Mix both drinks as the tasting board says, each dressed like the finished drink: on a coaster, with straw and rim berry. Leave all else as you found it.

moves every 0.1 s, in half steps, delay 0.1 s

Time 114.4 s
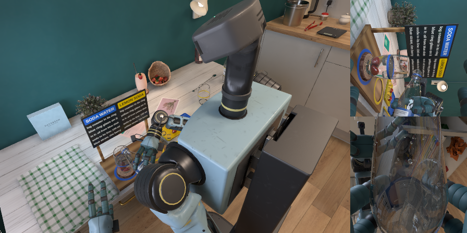C542 R463671368470539413505592540038t519474629i519527630m481532631r481470631e554666415 L434666337472507596503400508112t519566631i519434631m481434631r481566631e526657286

hold
hold
R507496496506500505500
R513494491511500512500
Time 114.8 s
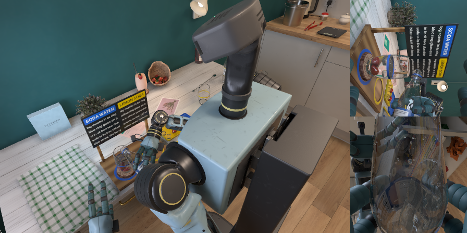C542 R463671368470540413505592540038t519474629i519527630m481532631r481470631e554666415 L434666337472507596503400508112t519566631i519434631m481434631r481566631e526657286

R522488483518500524500
R532482476524500532500
R539476471531500539500
R545474470534500542500e550506500
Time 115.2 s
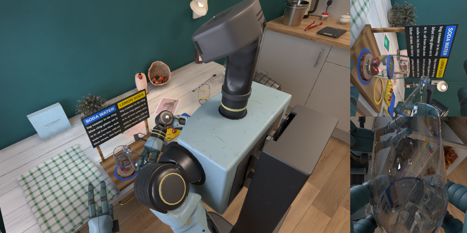C542 R467669365464545418492586551038t519474629i519527630m481532631r481470631e558667416 L434666337472507596503400508112t519566631i519434631m481434631r481566631e526657286

R553472481536500543500e560504503
R562472502536504539500
R569478548532514522500
R572488591528526505500
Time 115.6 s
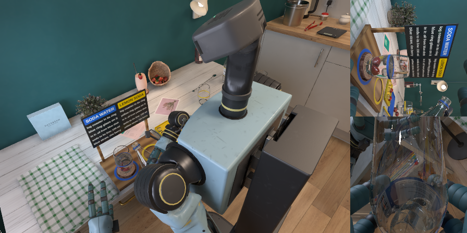C542 R475665363450551430474568568038t519474629i519527630m481532631r481470631e569668417 L434666337472507596503400508112t519566631i519434631m481434631r481566631e526657286

R556498629523532494500e587472547
R538502646520534491500e572468545
R523504656519534489500e558466546
R520504658519532489500e550462546
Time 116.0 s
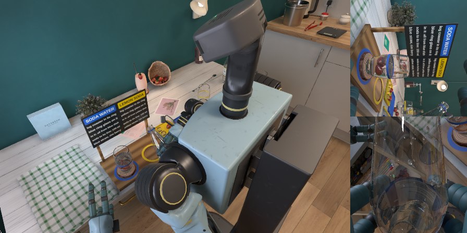C542 R485664388439562450491557582038t519474629i519527630m481532631r481470631e587662426 L434665337472507596503400508112t519566631i519434631m481434631r481566631e526657286

R527502658519532489500e555458542
R536502657519530492500e562454535
R550502652519530492500
R562502649519530492500
